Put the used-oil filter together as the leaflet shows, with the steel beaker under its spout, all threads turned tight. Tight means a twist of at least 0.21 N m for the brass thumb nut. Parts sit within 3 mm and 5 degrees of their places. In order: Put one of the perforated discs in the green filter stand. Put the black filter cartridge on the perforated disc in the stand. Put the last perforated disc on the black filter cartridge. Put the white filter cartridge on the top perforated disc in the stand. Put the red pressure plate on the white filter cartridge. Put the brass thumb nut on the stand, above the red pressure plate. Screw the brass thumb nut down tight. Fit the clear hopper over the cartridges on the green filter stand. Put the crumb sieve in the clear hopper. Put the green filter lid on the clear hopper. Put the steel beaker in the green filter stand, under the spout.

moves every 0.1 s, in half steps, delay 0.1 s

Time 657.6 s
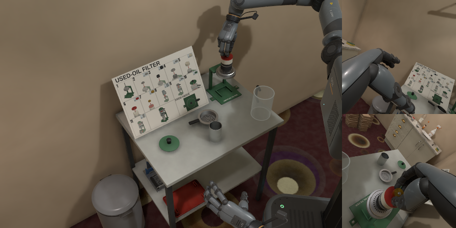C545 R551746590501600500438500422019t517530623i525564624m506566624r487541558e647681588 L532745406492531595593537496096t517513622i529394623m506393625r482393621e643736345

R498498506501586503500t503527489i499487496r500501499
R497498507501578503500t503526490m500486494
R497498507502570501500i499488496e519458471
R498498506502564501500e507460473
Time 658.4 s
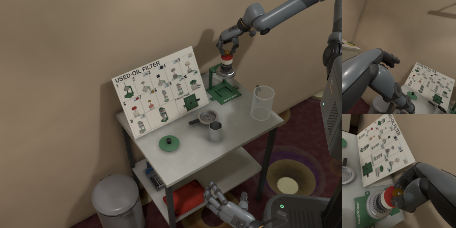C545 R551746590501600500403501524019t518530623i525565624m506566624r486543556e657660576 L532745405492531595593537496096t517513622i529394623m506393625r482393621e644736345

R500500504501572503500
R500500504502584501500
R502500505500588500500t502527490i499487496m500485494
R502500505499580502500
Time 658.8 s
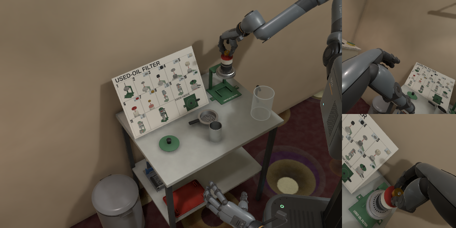C545 R551746590500600500430500572019t518530623i525565624m506566624r486543556e654666580 L532745405492531595593537496096t517513622i529394623m506393625r482393621e644736345

R505500504502562501500
R505500504501532498500
hold
hold
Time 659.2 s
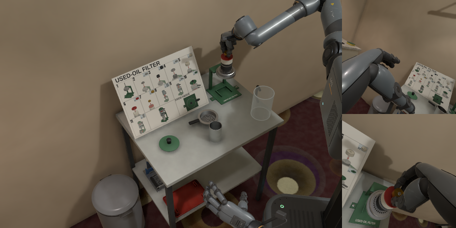C545 R550746590500600500468500595019t517529623i525564624m506565624r486543556e647683589 L532745406492531595593537496096t517513622i529394623m506393625r482393621e644736345

Rt502527490i499489496m500487494
Rt501516495i500493498m500492497
Rt500503500i500499500m500498500
Rt500499500i500501500m500501500
R506500502t500499500i500501500m500501500
Rt500499500i500502500m500502500
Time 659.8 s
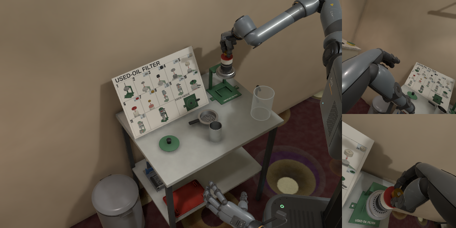C545 R550746590500600500469500595022t518527624i525565624m506566625r486543556e647684589 L532745406492531595593537496096t517513622i529394623m506393625r482393621e644736345

Rt499499500i500502500m500503500
Rt499498499i500503500
Rm500501500
Rt499499499i500501500
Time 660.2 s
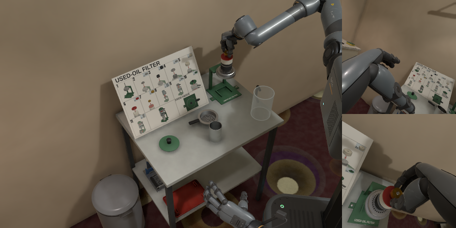C545 R551746591500600500469500595027t518525624i525568624m506569624r486543556e648683589 L532745406492531595593537496096t517513622i529394623m506393625r482393621e643736345

Ri500499500
R498500499500484500500t500496500i500502500m500503500r500499503 L501500498
R498500499500446500500i500503500r500498506e531410463
R501498498500416500500t500497501i500504500m500503500r500498508
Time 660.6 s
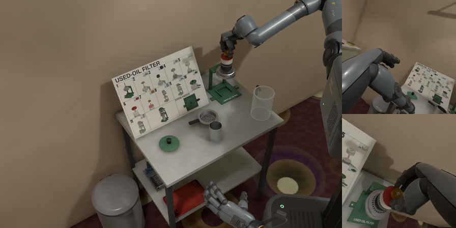C545 R551746591501600500459500591031t517522623i526570624m506570624r487542558e648681588 L532745406492531595593537496096t517513622i529394623m506393625r482393621e644736345

R505496498500406500500m500502500 L502500501
R503498499500410500500r500500504
R499498502499426502500r500500503
R498498506499438502500
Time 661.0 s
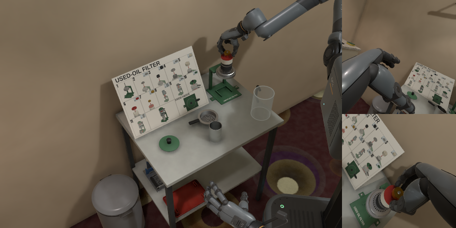C545 R551746590501600500411501546036t517520624i526573624m506573624r487540565e656661577 L532745406492531595593537496096t517513622i529394623m506393625r482393621e644736345

R500498504500444500500
R501498503502444501500
R501498503502442501500
R501500503501442498500
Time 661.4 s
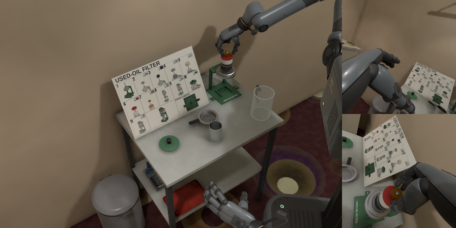C545 R551746591500600501400500504036t517520624i526573624m506573624r487540567e657662577 L532745406492531595593537496096t517513622i529394623m506393625r482393621e644736345

R500502500499436497500
R501502498501424498500
R501502498501414498500
R500502500501408498500
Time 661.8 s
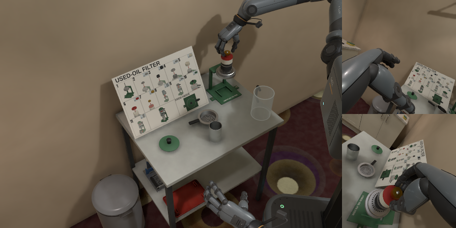C545 R551746591500600500412500452036t517520624i526573624m506573624r487540567e655672584 L532745406492531595593537496096t517513622i529394623m506393625r482393621e644736345

R500500500501406498500
R500500500501404498500
R502502501501404498500
R502504501502404496500
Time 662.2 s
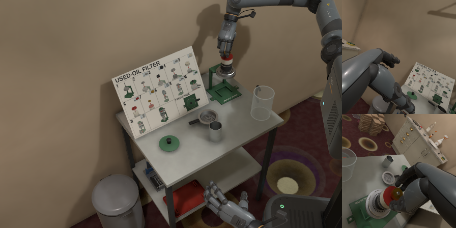C545 R551745590499600500466499406036t517520624i526573624m506573624r487540567e642684589 L532745406492531595593537496096t517513622i529394623m506393625r482393621e644736345

R502502501502408496500t500503500i500497500m500497500
R502502501503420497500t500508499r500500499
R502502501503440499500t500502500i500499500m500499500r500499500e454514491
R501500503503470499500t500506499i500498500m500498500r500500499
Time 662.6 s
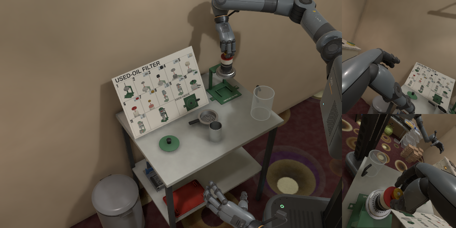C545 R551746590500600499529500404030t517524624i526570624m506571624r487540566e626695589 L532745406492531595593537496096t517513622i529394623m506393625r482393621e644736345

Rt499499500i500499500m500499500r500500501
Rm500499500
R502502501501500498500t500498500i500497500m500496500
Ri500496500m500495500
